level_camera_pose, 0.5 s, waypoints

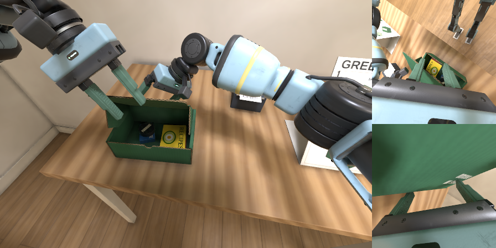R -104 325 392, -66 75 -5, -67 -61 -42, 105. L -110 196 228, 51 84 -19, -86 47 -22, 45. Base. Head 1 47. Camera 1298, 0 74 68, 100 0 0
R474581348434575495433439458105 L473549307551584481414547478045 B500500500 E500500

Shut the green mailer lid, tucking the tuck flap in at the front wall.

R474582347435575492435439455103 L471566304563577495423562485045 E501500
